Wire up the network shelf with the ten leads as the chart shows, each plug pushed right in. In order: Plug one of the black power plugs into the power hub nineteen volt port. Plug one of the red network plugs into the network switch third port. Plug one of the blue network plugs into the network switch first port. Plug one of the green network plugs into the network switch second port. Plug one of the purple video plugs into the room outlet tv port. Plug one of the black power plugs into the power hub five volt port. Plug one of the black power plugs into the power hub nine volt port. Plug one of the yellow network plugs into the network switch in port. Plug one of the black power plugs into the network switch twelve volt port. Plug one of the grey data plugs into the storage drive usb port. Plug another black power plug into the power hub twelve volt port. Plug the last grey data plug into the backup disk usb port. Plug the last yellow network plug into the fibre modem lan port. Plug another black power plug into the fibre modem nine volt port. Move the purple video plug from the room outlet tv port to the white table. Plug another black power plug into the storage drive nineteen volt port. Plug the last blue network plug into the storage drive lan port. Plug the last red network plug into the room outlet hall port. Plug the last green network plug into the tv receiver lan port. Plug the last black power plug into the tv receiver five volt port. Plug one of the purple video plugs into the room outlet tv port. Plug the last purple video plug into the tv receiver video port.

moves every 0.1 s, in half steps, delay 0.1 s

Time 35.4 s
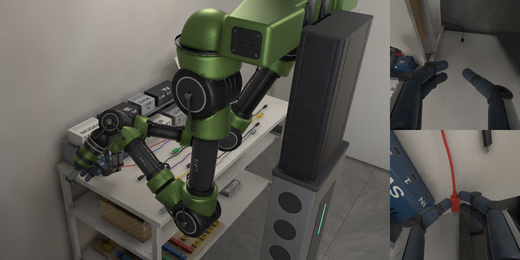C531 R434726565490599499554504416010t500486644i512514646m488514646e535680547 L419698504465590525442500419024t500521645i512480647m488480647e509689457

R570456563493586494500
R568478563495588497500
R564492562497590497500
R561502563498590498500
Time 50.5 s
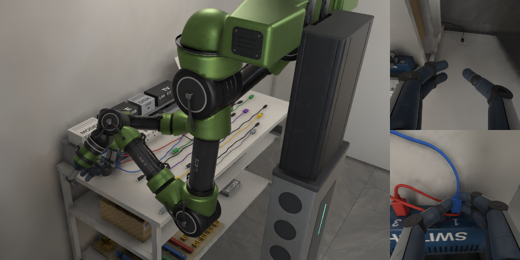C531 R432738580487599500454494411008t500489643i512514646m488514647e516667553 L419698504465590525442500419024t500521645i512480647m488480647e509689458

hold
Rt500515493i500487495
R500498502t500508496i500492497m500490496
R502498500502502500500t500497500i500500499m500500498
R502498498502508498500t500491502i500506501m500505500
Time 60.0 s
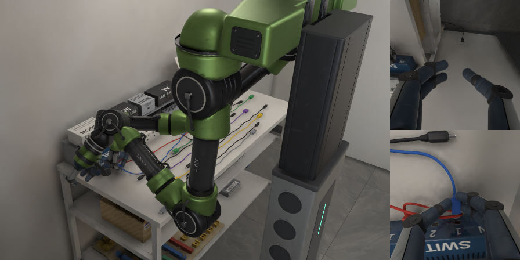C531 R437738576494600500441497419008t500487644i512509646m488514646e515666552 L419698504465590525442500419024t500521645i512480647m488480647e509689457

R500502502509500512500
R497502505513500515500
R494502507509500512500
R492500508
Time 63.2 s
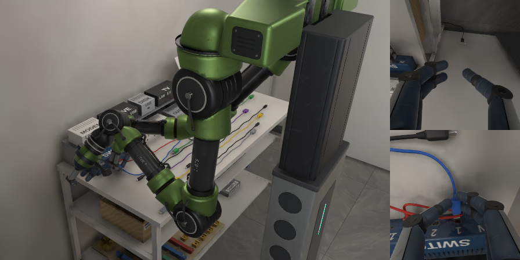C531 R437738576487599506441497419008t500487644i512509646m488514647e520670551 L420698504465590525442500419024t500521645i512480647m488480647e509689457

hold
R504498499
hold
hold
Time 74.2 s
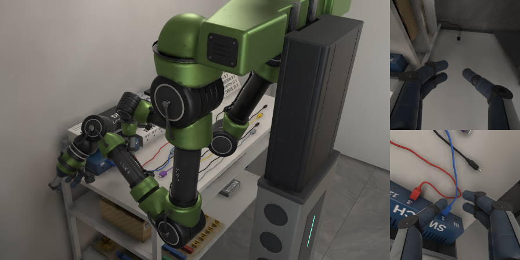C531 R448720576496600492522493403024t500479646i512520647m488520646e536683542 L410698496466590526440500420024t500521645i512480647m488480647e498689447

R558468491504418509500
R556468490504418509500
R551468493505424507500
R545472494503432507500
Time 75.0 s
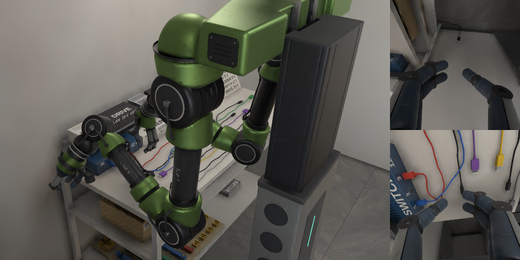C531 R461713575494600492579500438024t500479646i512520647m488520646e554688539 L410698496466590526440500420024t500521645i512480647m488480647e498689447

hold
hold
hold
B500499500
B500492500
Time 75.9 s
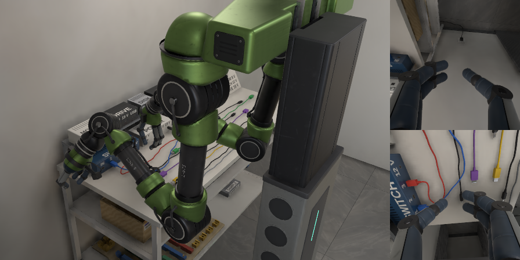C531 R469713585495600492580500440024t500479646i512520647m488520646e562688550 L417698506466590526440501420024t500521645i512480647m488480647e506689458

R505500503 B500440500
B501440500
B501444499
B500452499
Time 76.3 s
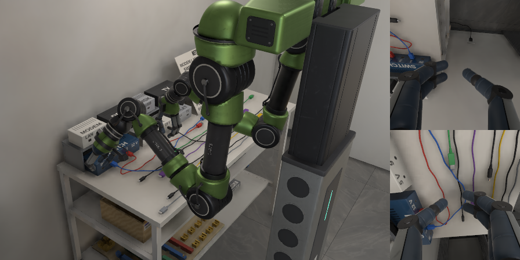C531 R483713604494599492580500440024t500479646i512520647m488520646e574688565 L431698525466590526440500420024t500521645i512480647m488480647e517689474

B500463500
B500477500
hold
hold
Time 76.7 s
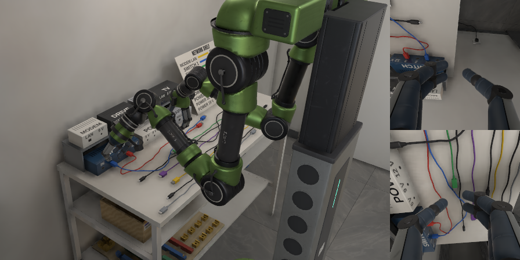C531 R492713616494599492580500439024t500479646i512520647m488520646e583688579 L440697537466590526440500420024t500521645i512480647m488480647e527689487

R497500493 B500500500
R498510498
R503528503500500500500
R500560500502498498500
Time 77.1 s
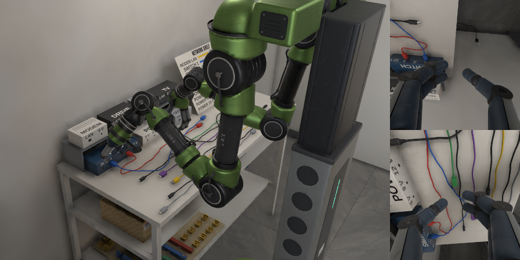C531 R491715614495600492580500439024t500479646i512520647m488520646e584688579 L439698535466590526440500420024t500521645i512480647m488480647e527689487

R495586493
R492590490
R494578490502498498500
R497556495
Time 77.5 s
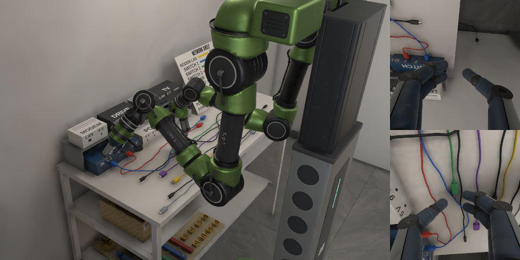C531 R490728614496600493580499440024t500479646i512520647m488520646e586688578 L439698536466590526440500420024t500521645i512480647m488480647e527689488

R500538498
hold
hold
hold
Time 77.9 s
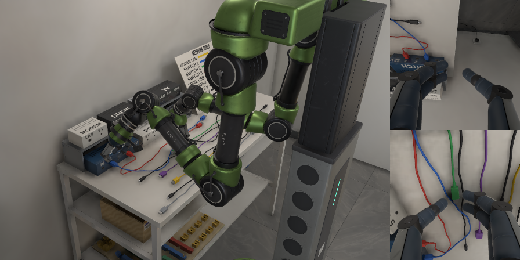C531 R490732614496600494580499441024t500479646i512520647m488520646e587688578 L439698536466590526440500420024t500521645i512480647m488480647e527689488

hold
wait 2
R503514503500500502500
R505528505
R507540506
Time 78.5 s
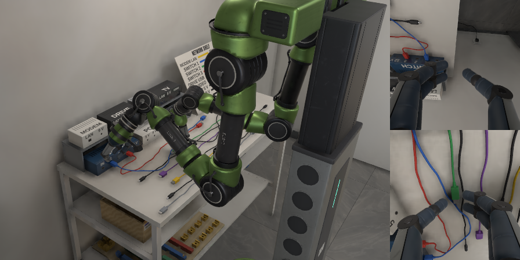C531 R490733614496600494580500441024t500479646i512520647m488520646e587688577 L439698536466590526440500420024t500521645i512480647m488480647e527689488

R505542503
R504538501
R502532500
R500522500
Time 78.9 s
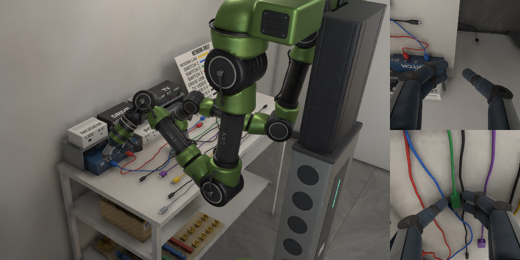C531 R490740614495600493580500441024t500479646i512520647m488520646e588688577 L439698536466590526440500420024t500521645i512480647m488480647e527689488

hold
R502508498500500500500
Rt500504500i500495500m500496500
hold
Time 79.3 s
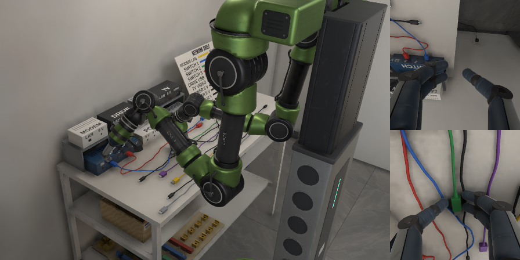C531 R490741615495600494580501441023t500480645i512520647m488520646e588688577 L439698536466590526440500420024t500521645i512480647m488480647e527689488

Ri500495500m500495500
Rt500498500i500495500m500495500
Ri500495500
Ri500495500m500495500
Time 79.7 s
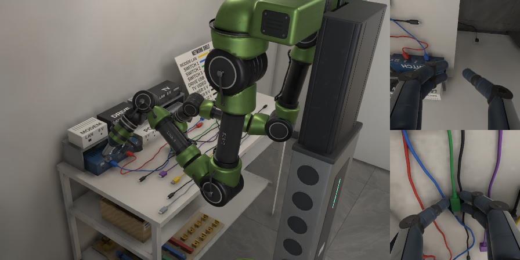C531 R490741615494600494580501441017t500481645i512515647m488515646e588688577 L439698536466590526440500420024t500521645i512480647m488480647e527689488

Ri500495500m500495500
Rt500499501i500494500m500495500
Ri500494500m500495500
Ri500494500m500501500
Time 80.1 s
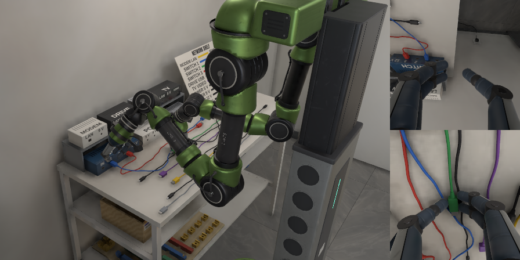C531 R490741615495600494580501441015t500480645i512511647m488512647e588688577 L439698536466590526440500420024t500521645i512480647m488480647e527689488

Ri500498499m500499499
Rt500507498i500493497m500494498
Rt500514495i500488495m500488496
Rt500519492i500484493m500485494
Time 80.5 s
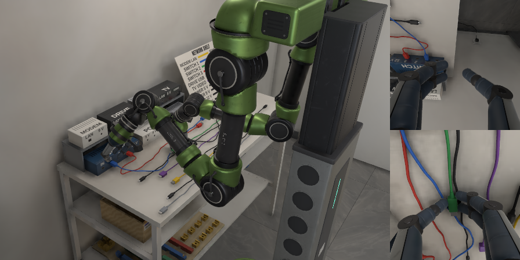C531 R490741615495600494580501441013t500480645i512509647m488510646e588688577 L439698536466590526440500420024t500521645i512480647m488480647e527689488

R506508499i500485493
R509506504t500517493
R512504511
R518500519
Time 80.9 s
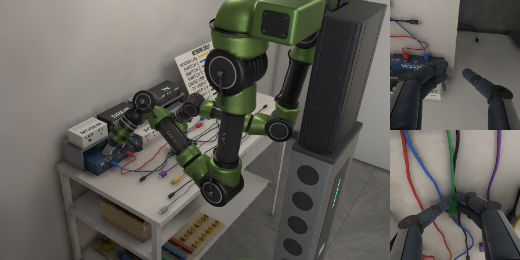C531 R490741615495600494580501441008t500483644i512506645m488509646e588688577 L439698536466590526440500420024t500521645i512480647m488480647e527689488

R523492526
R524480528
R521458523
R513432513
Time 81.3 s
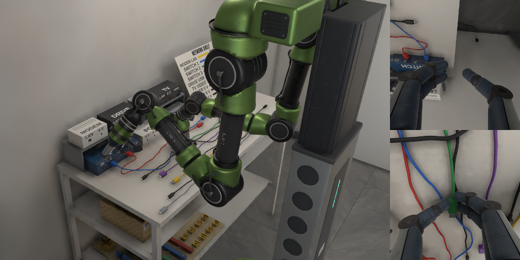C531 R493740619495600494580500441008t500483644i512506645m488509646e589688577 L439698536466590526440500420024t500521645i512480647m488480647e527689488

R507420506
R504424501
R502444500
R500466500
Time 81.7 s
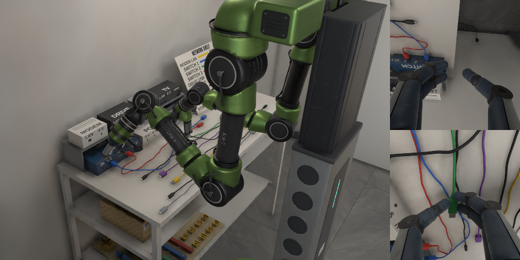C531 R494728620495600494580500441008t500483644i512506645m488509646e588688578 L439698536466590526440500420024t500521645i512480647m488480647e527689488

hold
hold
hold
hold
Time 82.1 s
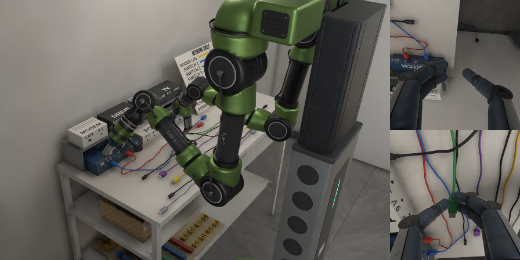C531 R494726620495600494580500441008t500483644i512506645m488509646e588688578 L439698536466590526440500420024t500521645i512480647m488480647e527689488

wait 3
R500500498
hold
hold
B500504500
B501516500
B501532500
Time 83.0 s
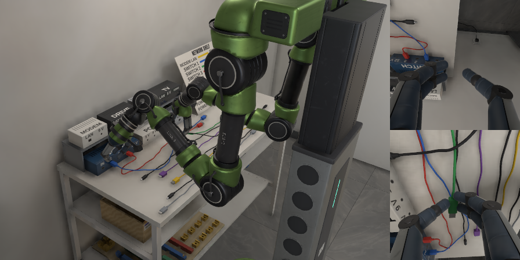C531 R493726619495600493580500441008t500483644i512506645m488509646e586688576 L439698535466590526440500420024t500521645i512480647m488480647e526689486

B501544500
B501548500
B502543500
B501531500
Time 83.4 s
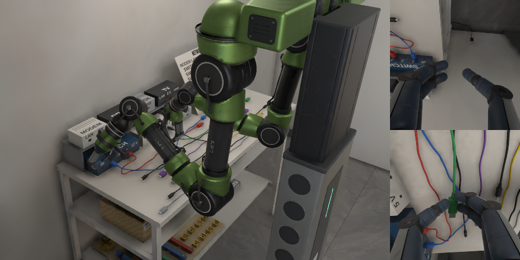C531 R481725604495600494580500441008t500483644i512506645m488509646e574688561 L426698520466590526440501420024t500521645i512480647m488480647e514689471

B501514500
hold
hold
hold
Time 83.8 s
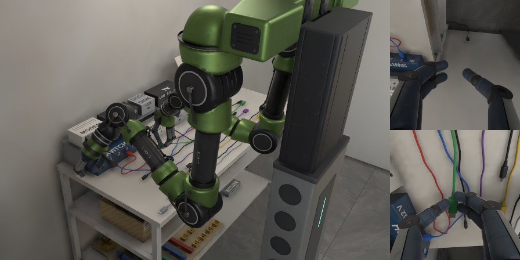C531 R478726600495600494580500441008t500483644i512506645m488509646e572688558 L423698516466590526440501420024t500521645i512480647m488480647e512689468

hold
hold
hold
hold
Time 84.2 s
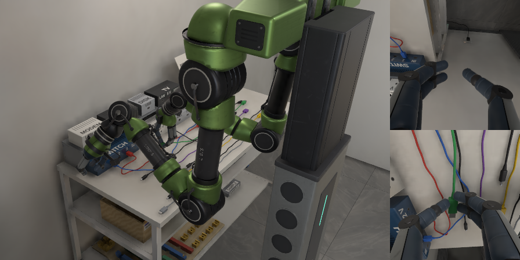C531 R478726600495600494580500441008t500483644i512506645m488509646e572688558 L423698516466590526440500420024t500521645i512480647m488480647e512689468

hold
hold
hold
hold
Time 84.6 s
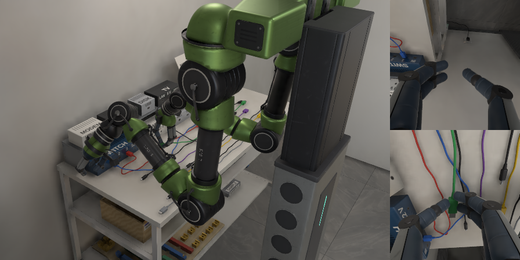C531 R478726601495600494580500441008t500483644i512506645m488509646e572688558 L424698517466590526440500420024t500521645i512480647m488480647e512689468

R495498495498512500500
R486498489498526498500
R470502479495546497500
R454508469493564494500
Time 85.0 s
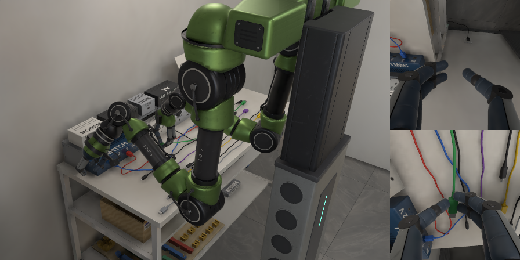C531 R477726600495600493576499435008t500483644i512506645m488509646e570688559 L424698516466590526440500420024t500521645i512480647m488480647e512689468

R439510460491576494500
R432512456492582492500
R430512455494584492500
R431514453494586492500
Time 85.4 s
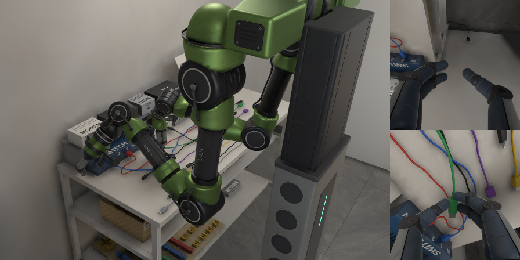C531 R468728593496599490544493411007t500483644i512506645m488509646e558686561 L423698517466590526440500420024t500521645i512480647m488480647e512689468

R431514453494586492500
R430514455491586494500
R430514455491586494500
R431516462492582492500
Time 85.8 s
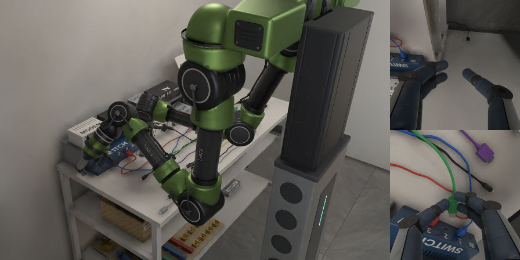C531 R457730586495599488499488401007t500483644i512506645m488509646e543681561 L423698516466590526440500420024t500521645i512480647m488480647e512689468

R431522478493572494500
R437526498495556495500
R451526509497538497500
R466520515498522498500
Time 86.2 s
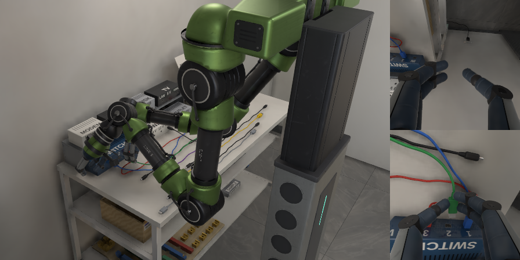C531 R447734582494599486465485407007t500483644i512506645m488509646e531674562 L423698516466590526440500420024t500521645i512480647m488480647e512689468

R481512510498512500500
hold
hold
hold
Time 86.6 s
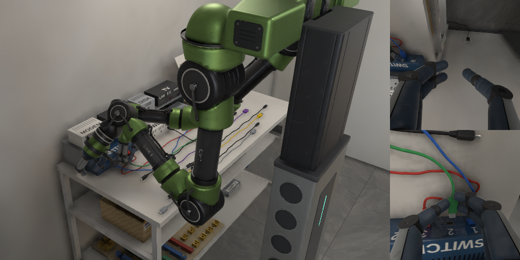C531 R443737584493599486456484412007t500483644i512506645m488509646e524670563 L423698516466590526440500420024t500521645i512480647m488480647e512689468

hold
R502498502
R501498506
R500500510498500502500
R497500512
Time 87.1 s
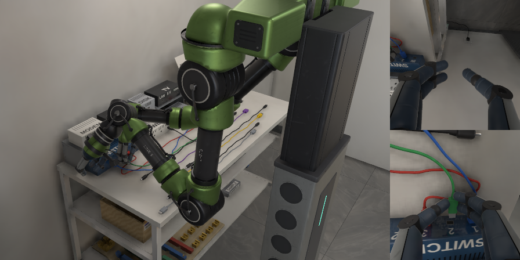C531 R442737585493599486456484412007t500483644i512506645m488509646e524669564 L423698516466590526440500420024t500521645i512480647m488480647e512689468

R495500511
R491498510498500502500
R490498510
R490498508
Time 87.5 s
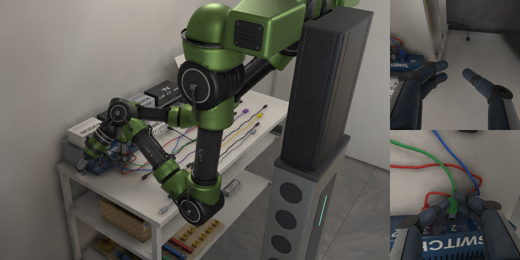C531 R441737587492598484456483412007t500483644i512506645m488509646e522668565 L423698516466590526440500420024t500521645i512480647m488480647e512689468

R490498508
R490498508
R492498508
R490498510
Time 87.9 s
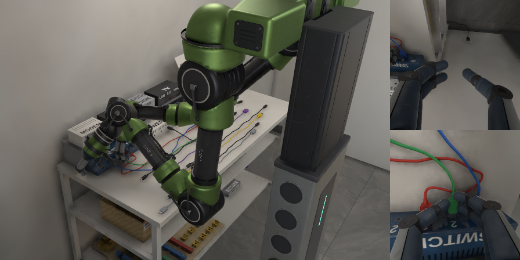C531 R439737588493598484456482412007t500483644i512506645m488509646e520666566 L424698516466590526440500420024t500521645i512480647m488480647e512689468

R487498511
R487498513
R487498513
R484498515
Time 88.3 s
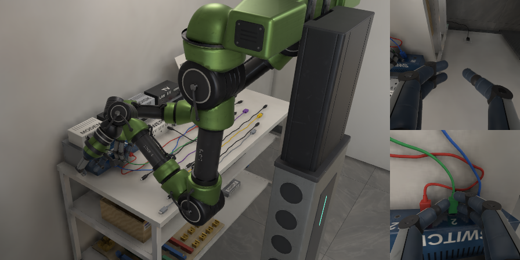C531 R438737589493598484456482412007t500484643i512506645m488509646e518664566 L424698516466590526440500420024t500521645i512480647m488480647e512689468

R482496516
R482498514
R482498516
R478498517
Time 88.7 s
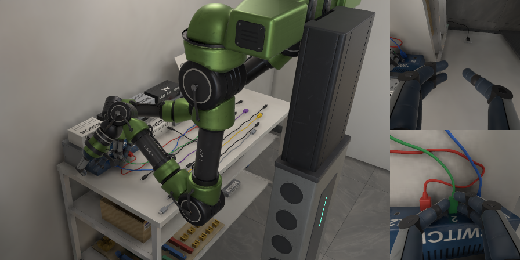C531 R437737589494598483456482412007t500484643i512506645m488509646e516662567 L424698516466590526440500420024t500521645i512480647m488480647e512689468

R475498521
R500500502502500502500
hold
hold
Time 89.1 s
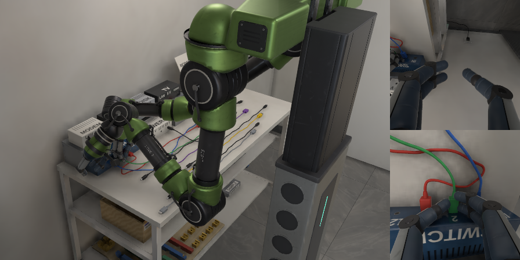C531 R437737589494598483456482412007t500484643i512507646m488510647e515661568 L424698516466590526440500420024t500521645i512480647m488480647e512689468

hold
hold
hold
R500498502502502502500t500514495i500488495m500486494
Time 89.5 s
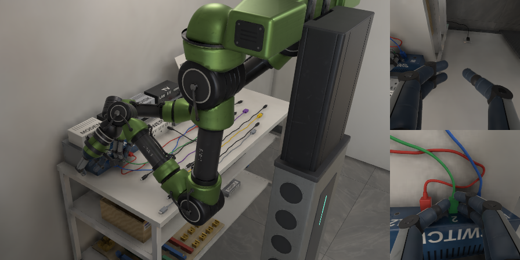C531 R437737589494598484456482412007t500484643i512507646m488510647e517663567 L424698516466590526440500420024t500521645i512480647m488480647e512689468

Rt500508497i500496497m500493496
R500498500t500500501i500507500m500504499
R502496500t500495502i500513501m500510500
R505484497502498502500t500494502i500513501m500510500
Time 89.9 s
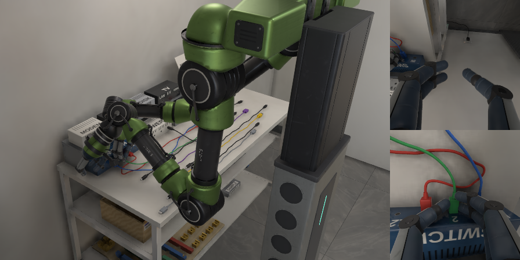C531 R438737589493598484455483412014t500483644i512512645m488514646e517664567 L423698517466590526440500420024t500521645i512480647m488480647e512689468

R510472492502494502500t500495502i500512502
R528458484503480503500t500498501i500504501m500503501
R549450476503464505500t500497500i500503500m500503500
R568458472507446506500i500501500m500502500
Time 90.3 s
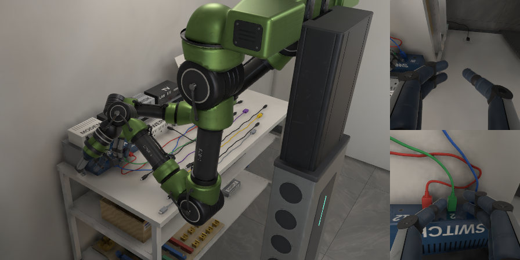C531 R439733588493599485461483410027t500478646i512522647m488521647e520666566 L423698516466590526440500420024t500521645i512480647m488480647e512689468

R580472471507434506500t500499500
R587486471508426508500
R587494471508422508500
R589496471510420509500
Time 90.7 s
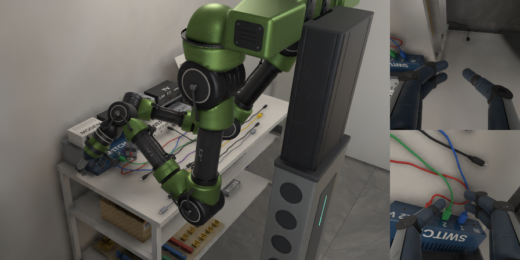C531 R453728583494599486500486401029t500476646i512523647m488523647e541680561 L423698516466590526440500420024t500521645i512480647m488480647e512689468

R587496471510420509500
R587496471510420509500
R587496471510420509500
R587496471510420509500
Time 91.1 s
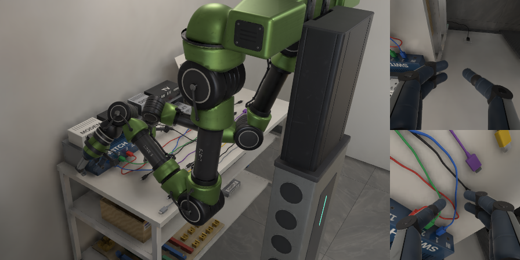C531 R466728579495599489542492410029t500476646i512523647m488523647e561687557 L423698516466590526440500420024t500521645i512480647m488480647e512689468

R585498470508422508500
R574508474508430508500
R558518480506442508500
R538526488505460505500
